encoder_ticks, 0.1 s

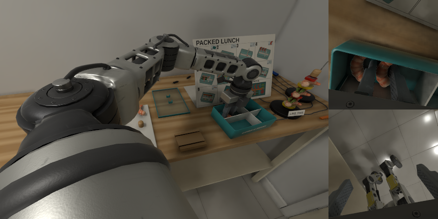R joints 149 64 -121 118 -59 100 -100, 329 -279 268, 0 0 -100, -50 -87 0, 110. L joints 87 43 -99 75 91 -79 111, 530 280 18, 0 0 -100, 98 -19 0, 23. Torso joints 403. Base. Head 59 43. Camera 82 71 422, 38 63 -68, 86 -51 0
3745,2779,670,3389,1382,3186,906,110,3040,2542,921,2904,3081,1153,3314,23,403,0,0,2048,2722,2533

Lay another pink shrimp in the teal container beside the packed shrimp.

3745,2779,670,3389,1382,3187,906,110,3044,2543,923,2907,3083,1148,3314,24,403,0,0,2048,2722,2532
